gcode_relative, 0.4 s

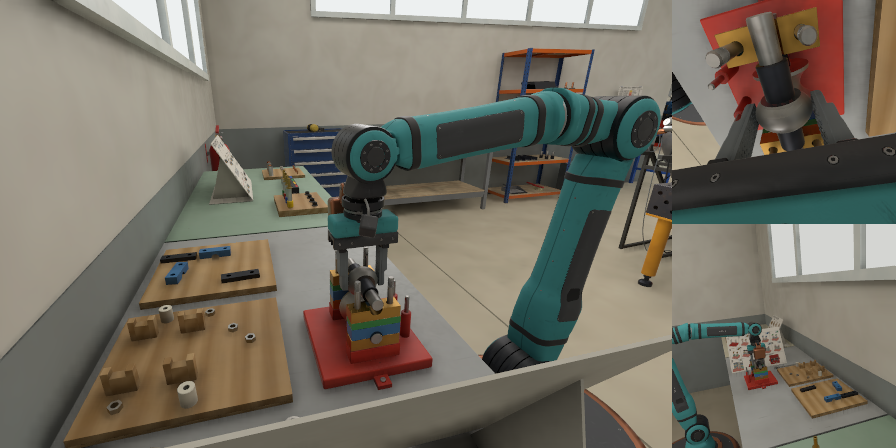R 489 35 980, 0 0 -100, 100 0 0, 56. Base. Camera 667 551 1282, -23 -91 -34, -97 25 -1

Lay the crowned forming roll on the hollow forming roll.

G91 G1 X0.1 Y0.1 Z-7.2 A0.0 B0.0 C0.0 S46.1
